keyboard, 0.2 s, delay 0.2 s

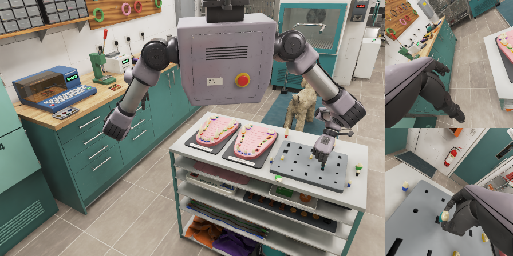R 603 858 1026, -2 100 1, -64 -1 -76, 11, tips 14 27 124, 22 63 125, 5 44 71, -11 40 63, -27 37 57. L -296 625 1314, 0 100 0, 1 0 -100, 96, tips 15 12 123, 26 -105 124, 5 -106 125, -16 -106 122, -40 -102 103. Base. Camera 922, -3 52 85, 100 5 0

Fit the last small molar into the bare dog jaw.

R> a18 r8 w40 e10 x11 middle 0 0 -2 ring 0 0 -2 little 0 0 -2
